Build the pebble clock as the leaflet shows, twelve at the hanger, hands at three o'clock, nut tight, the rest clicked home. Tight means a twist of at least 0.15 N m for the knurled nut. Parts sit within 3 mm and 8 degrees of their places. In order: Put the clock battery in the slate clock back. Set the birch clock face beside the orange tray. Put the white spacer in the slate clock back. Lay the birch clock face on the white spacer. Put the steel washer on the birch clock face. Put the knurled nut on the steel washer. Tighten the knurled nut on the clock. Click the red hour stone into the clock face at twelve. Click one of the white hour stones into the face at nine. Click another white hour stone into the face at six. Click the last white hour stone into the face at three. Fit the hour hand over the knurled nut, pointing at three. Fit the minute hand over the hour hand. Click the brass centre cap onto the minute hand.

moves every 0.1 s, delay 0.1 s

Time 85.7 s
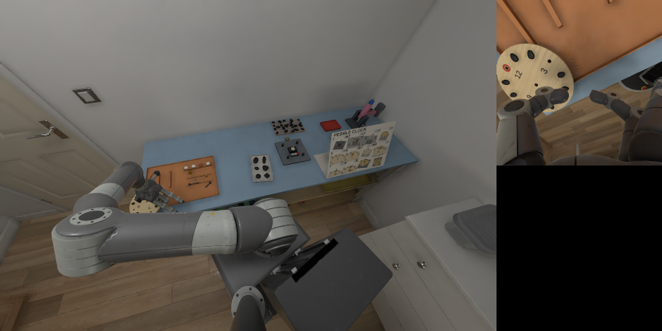C557 R381710336501600500594499466034t500470658i530625657m500528660r470625657e427585268 E466557

R481511491500503501500
R489510495500501501500
R495506498
R499502500500500501500
hold
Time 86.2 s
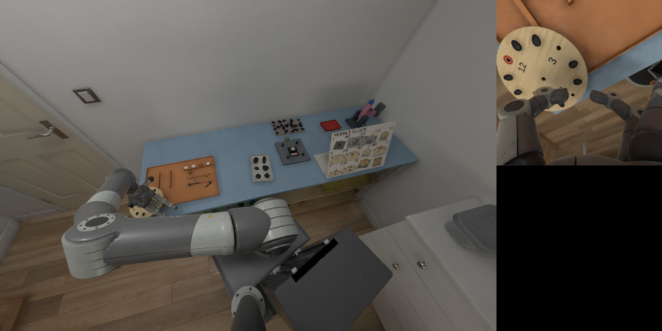C557 R373715332500600500593500462034t500470658i530625657m500528660r470625657e426593267 E466557

hold
R500505502t500504500m500496500
R500510503t500504499i500498502m500494498r500498502
R501512503t500503500i500499500m500497500r500499500
R500512503500500501500t500504498i500498502m500494497r500498501
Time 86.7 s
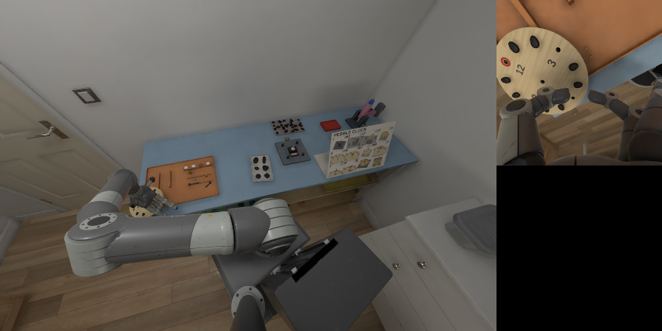C557 R373718333500600500593500462027t500473658i530624657m500524659r470624657e425594268 E466557

R500512502t500509496i500494505m500486494r500496503
R500510501t500500499i500501500m500497499r500503497
R500507499t500498501i500502498m500505503r500507494
R501505499r500508493
R501503500r500505496
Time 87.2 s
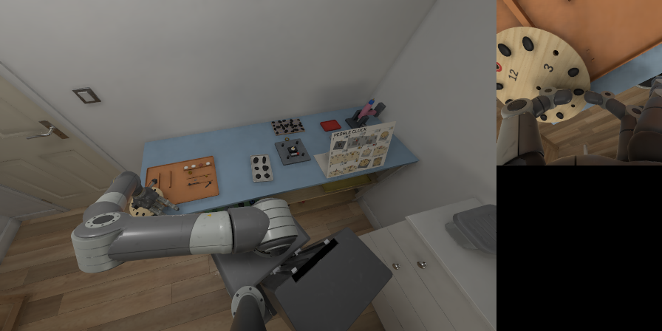C557 R373723334499600500593501462021t500476657i530623658m500520658r470621661e424598270 E466557

Rr500503497
hold
hold
Rt500505501m500496501
hold
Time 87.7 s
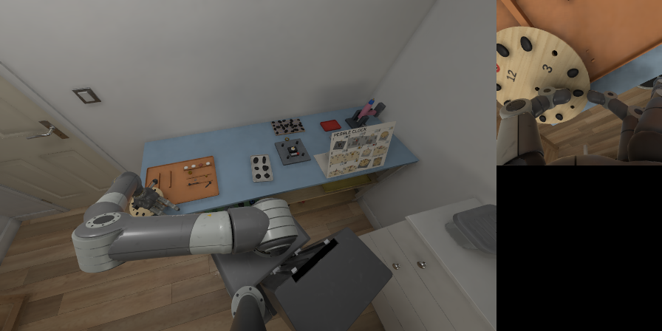C557 R373724334499600500593501462025t500475657i530624657m500523660r470624657e424598270 E466557

Rt500505500m500495500
Rt500504500m500494500
Rt500503500m500494500
Rt500503500m500495500
Rt500504500m500494500
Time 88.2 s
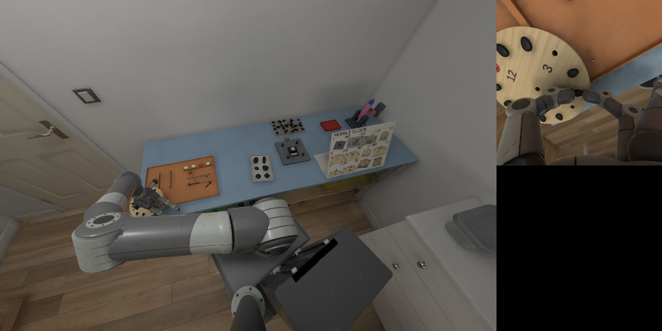C557 R373724334499600500593501462011t500481658i530624657m500515661r470625657e424598270 E466557

Rt500502498m500495497r500499501
Rt500507494i500494505m500486491r500494505
Rt500513491i500493506m500478485r500493506
Rt500515490i500492506m500476484r500492506
Rt500517490i500492506m500475484r500492506
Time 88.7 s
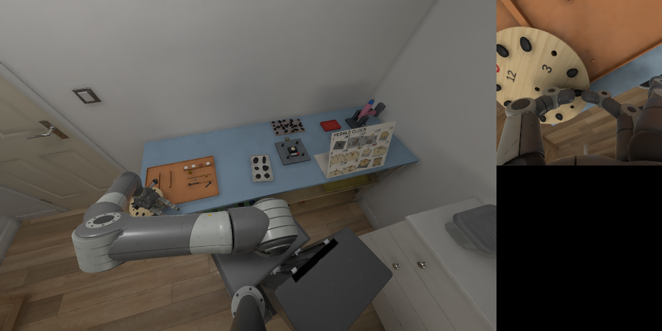C557 R373724334499600500593501462009t500481658i530620661m500513660r470620661e424598270 E466557

Ri500492506r500492506
Ri500492505r500492505
Ri500492505m500475483r500492505
R500499500i500492505r500492505
R500497500501500501500i500492505r500492505
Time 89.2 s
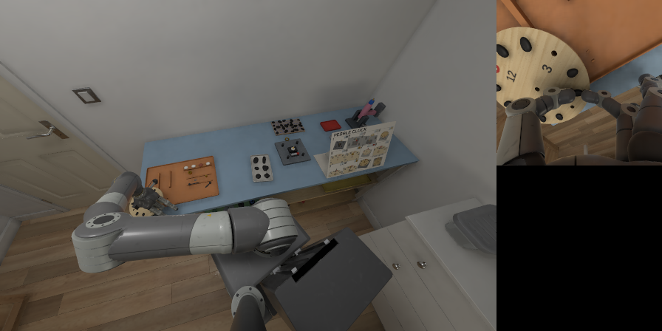C557 R373724334499600500593501462009t500481658i530608669m500513661r470608669e424598270 E466557

R500494500501500503500i500492505r500492505
R501491499501500504500i500493503r500493503
R502487500502500506500
R501484500503500507500
R501482500503500506500i500498501r500498501
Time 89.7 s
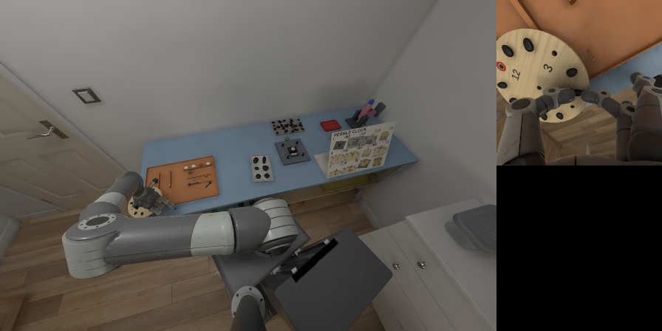C557 R374719334492600503592509462009t500481659i530596675m500513660r470596675e426593267 E466557

R501482500502500504500e506485491
R500485500e504491494
R500489500e502495497
R500494500e501497499
hold
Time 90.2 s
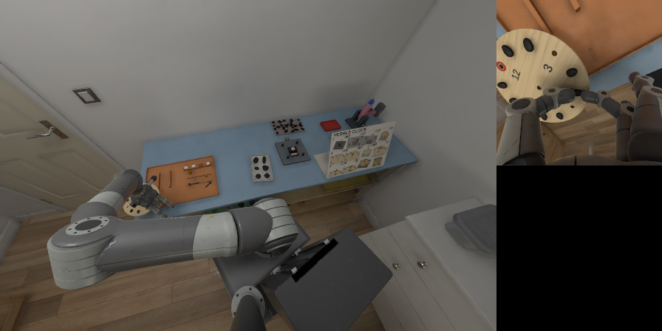C557 R374711334487599505592514463009t500481659i530595676m500513660r470595676e428586264 E466557

hold
hold
R507492503
R516484506
R528482511500501501500
R538484515500502501500
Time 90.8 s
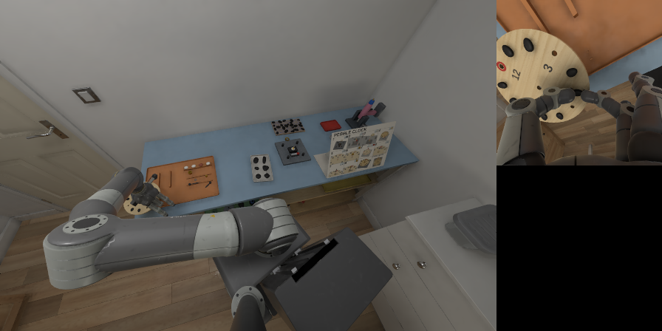C557 R377708335487599505592514463009t500481659i530595676m500513660r470595676e430582264 E466557

R544486519500502500500
R547487519500502500500
R549488519500502500500e509478513
R549489520500502500500
R549491520500503499500
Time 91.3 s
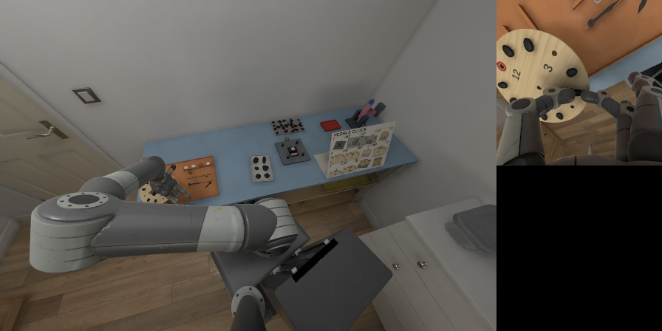C557 R398701344486599506590515460009t500481659i530595676m500513660r470595676e435567270 E466557

R550494521500503499500
R550496520499503500500t500518488m500476485
R549498520499503500500
R550499520500503500500e505494525
R550500520500504500500e505496525
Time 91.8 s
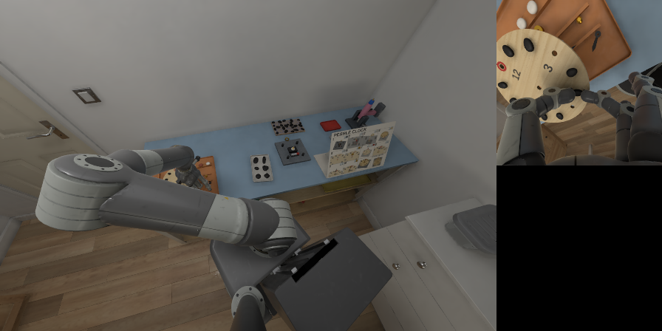C557 R426698355486599505588515455008t500481659i530595676m500513661r470595676e440558284 E466557

R550500520500504499500e507495530
R550499521500504499500e508495532
R550499521500504500500
R549500520500503500500
R550500520500503500500
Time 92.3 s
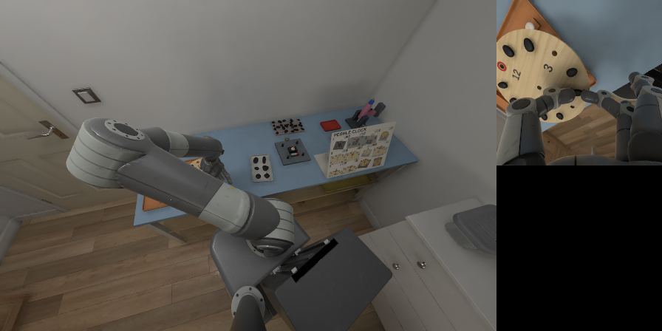C557 R454698367487599506585514449008t500481659i530595676m500513661r470595676e444556301 E466557

R550500520500504500500
R550499520500504500500
R550499520500504500500
R549500520500504500500e515507535
R549500520500504499500
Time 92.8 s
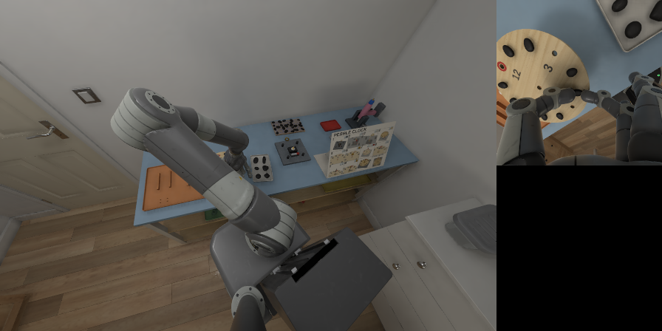C557 R485698379487599506581514443008t500481659i530595676m500513661r470595676e452556323 E466557

R549499520501504499500
R550499520501504500500
R550500520500503500500
R550500520500503500500
R550499520500504500500
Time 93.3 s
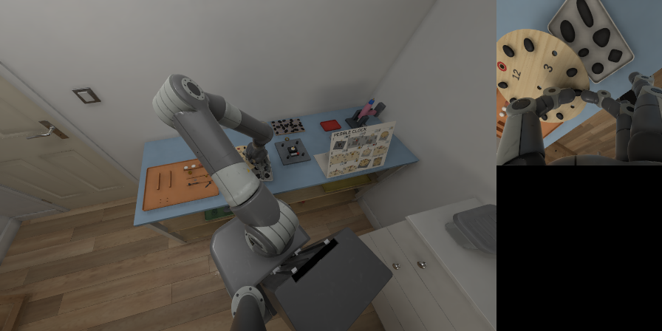C557 R510698390489599507577513438008t500481659i530595676m500513661r470595676e464561342 E466557

R550499520501504500500
R550499520501504500500
R549500520500503500500e531515527
R549500520500503500500e532516525
R549502520501503500500e534516523
